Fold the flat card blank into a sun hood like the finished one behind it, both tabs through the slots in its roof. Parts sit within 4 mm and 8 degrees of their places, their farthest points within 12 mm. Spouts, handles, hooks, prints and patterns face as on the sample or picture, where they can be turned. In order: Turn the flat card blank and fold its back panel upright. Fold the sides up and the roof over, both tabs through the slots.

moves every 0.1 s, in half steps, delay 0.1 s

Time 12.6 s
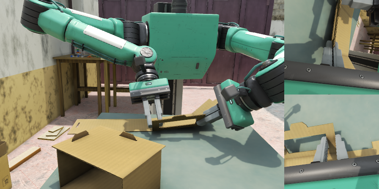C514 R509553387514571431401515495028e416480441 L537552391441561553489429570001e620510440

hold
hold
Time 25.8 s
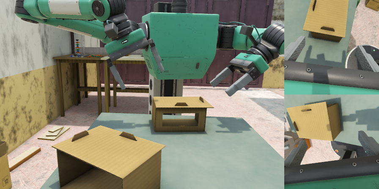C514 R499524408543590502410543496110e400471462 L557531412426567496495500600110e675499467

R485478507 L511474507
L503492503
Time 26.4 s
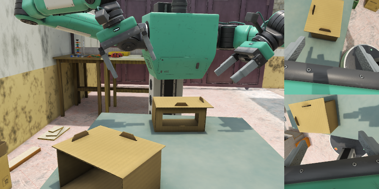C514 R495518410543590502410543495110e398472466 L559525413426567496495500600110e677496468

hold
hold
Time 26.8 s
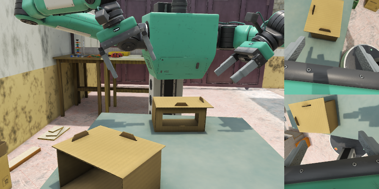C514 R495518410543590502410543495110e398472466 L559525413426567496495500600110e677496468

hold
hold
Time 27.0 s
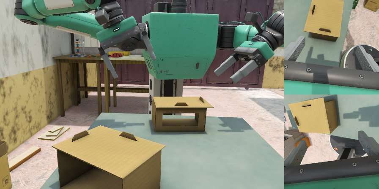C514 R495518410543590502410543495110e398472466 L559525413426567496495500600110e677496468

done
